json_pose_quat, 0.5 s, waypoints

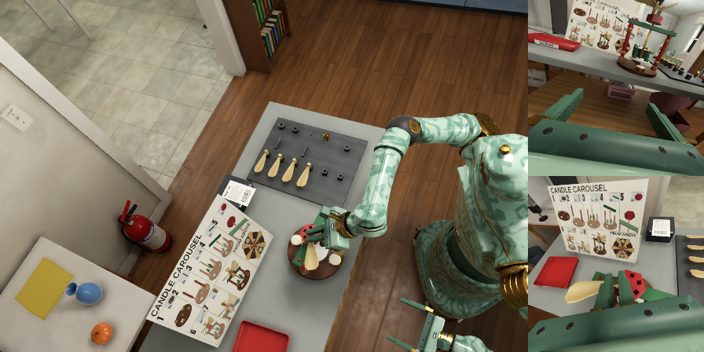R 666 76 250, 78 -5 -63, -4 -100 2, 10. L 432 289 17, 87 -47 -17, -47 -88 4, 110. Base. Camera 598 398 1263, 18 -46 -87, -98 1 -20
{"right": {"position": [0.666, 0.076, 0.250], "rotation": [0.020, 0.903, -0.013, 0.430], "gripper": 0.010}, "left": {"position": [0.432, 0.289, 0.017], "rotation": [0.171, 0.743, -0.176, 0.622], "gripper": 0.110}, "base": [0.000, 0.000, 0.000]}

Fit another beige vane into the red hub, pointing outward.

{"right": {"position": [0.668, 0.075, 0.237], "gripper": 0.000}}
